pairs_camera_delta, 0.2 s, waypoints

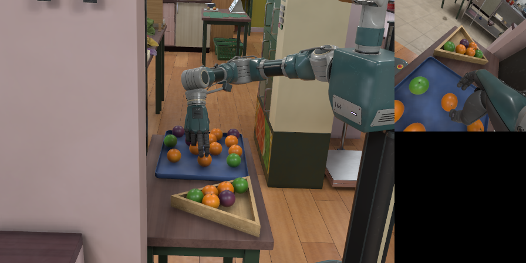R 21 51 1428, 6 86 51, 0 51 -86, 54, tips 15 12 124, 23 81 125, 7 82 126, -10 40 66, -22 40 59. Camera 1419, 3 -93 -37

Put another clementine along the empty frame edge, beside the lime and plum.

position x=+0 y=+6 z=+4 rotation rx=+0.1 ry=+0.0 rz=+0.0 grip=-2 thumb thumb_x=+0 thumb_y=+2 thumb_z=+0 index index_x=+0 index_y=-2 index_z=+0 middle middle_x=+0 middle_y=-3 middle_z=-1 ring ring_x=+0 ring_y=+0 ring_z=-1 little little_x=+0 little_y=+0 little_z=+0
